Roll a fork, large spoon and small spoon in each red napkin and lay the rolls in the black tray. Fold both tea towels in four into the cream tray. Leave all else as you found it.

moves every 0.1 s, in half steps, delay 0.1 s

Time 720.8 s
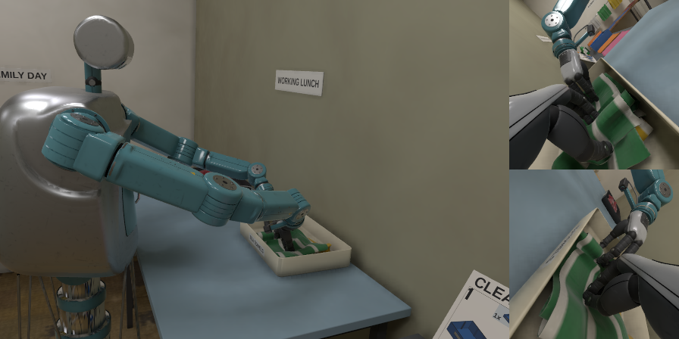C514 R536628532523597511480494598000t514546623i521551625m505548624e485565454 L524627558516597479457525586041t515482624i521425626m504426625e441571601

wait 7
Li500489500m500490500
hold
Li500490499m500491500
hold
hold
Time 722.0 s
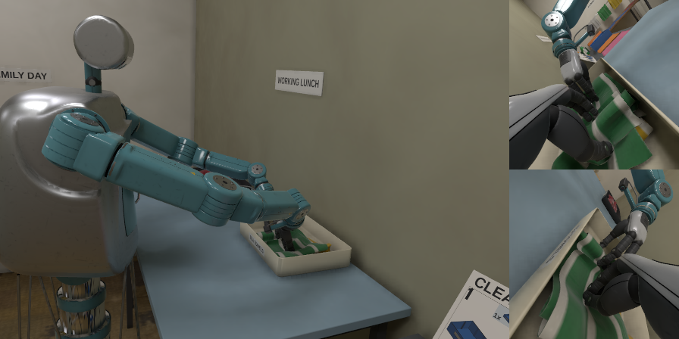C514 R536628532523597511480494598000t514546623i521551625m505548624e485565454 L524627558516597480457525586051t515482624i521415626m504416625e441571601

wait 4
L500504502
L500506502
L499506506
L498504508
L495504511
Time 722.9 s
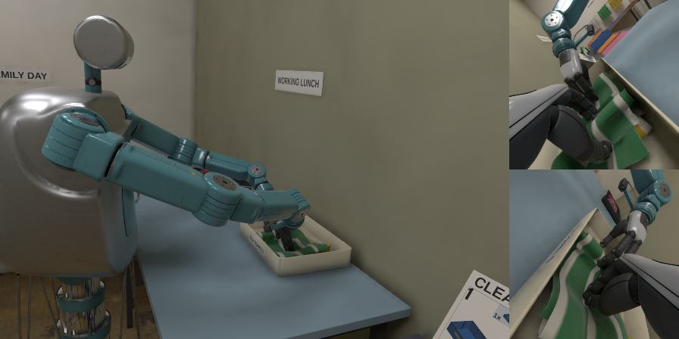C514 R536628532523597511480494598000t514546623i521551625m505548624e485565454 L524627558516597479457526586051t515480624i521413625m504415625e441571601

L495504513
L495504513
L495504511
L495504511
L498504510
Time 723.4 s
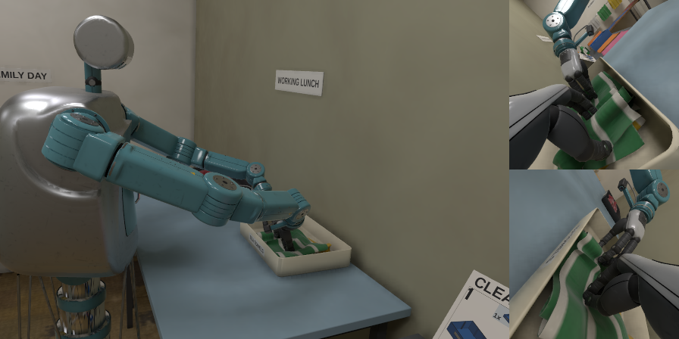C514 R536628532523597511480494598000t514546623i521551625m505548624e485565454 L523627561516597479457525586051t515480624i521413625m504415625e439571603

hold
hold
L500502502
hold
L502502502
hold
